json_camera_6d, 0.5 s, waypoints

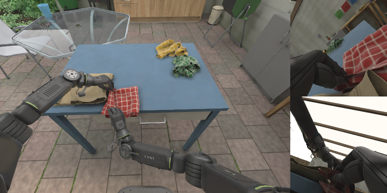R -175 72 624, -55 -49 68, 3 -82 -57, 0, tips 11 31 105, 14 43 105, 3 42 106, -11 38 102, -23 40 92. L -186 -42 702, 36 47 81, -84 53 6, 0, tips 13 -33 105, 22 -40 105, 3 -42 107, -11 -39 103, -23 -39 92. Base. Head 0 50. Camera 1344, 0 -64 -77
{"right": {"position": [-0.175, 0.072, 0.624], "rotation": [-0.835, 0.291, -0.467, 0.031, -0.822, -0.568], "gripper": 0.000, "thumb": [0.011, 0.031, 0.105], "index": [0.014, 0.043, 0.105], "middle": [0.003, 0.042, 0.106], "ring": [-0.011, 0.038, 0.102], "little": [-0.023, 0.040, 0.092]}, "left": {"position": [-0.186, -0.042, 0.702], "rotation": [0.400, 0.704, -0.587, -0.844, 0.533, 0.064], "gripper": 0.000, "thumb": [0.013, -0.033, 0.105], "index": [0.022, -0.040, 0.105], "middle": [0.003, -0.042, 0.107], "ring": [-0.011, -0.039, 0.103], "little": [-0.023, -0.039, 0.092]}, "base": [0.000, 0.000, 0.000], "head": [0.001, 0.871]}

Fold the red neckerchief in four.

{"right": {"position": [-0.177, 0.081, 0.631], "rotation": [-0.843, 0.319, -0.433, -0.020, -0.823, -0.568], "gripper": 0.000, "thumb": [0.015, 0.051, 0.098], "index": [0.016, 0.031, 0.101], "middle": [0.004, 0.035, 0.102], "ring": [-0.011, 0.038, 0.102], "little": [-0.023, 0.040, 0.092]}, "left": {"position": [-0.190, -0.035, 0.711], "rotation": [0.400, 0.704, -0.587, -0.836, 0.542, 0.080], "gripper": 0.000, "thumb": [0.014, -0.051, 0.098], "index": [0.017, -0.031, 0.101], "middle": [0.004, -0.035, 0.103], "ring": [-0.011, -0.039, 0.102], "little": [-0.023, -0.039, 0.092]}, "base": [0.000, 0.000, 0.000], "head": [0.001, 0.869]}
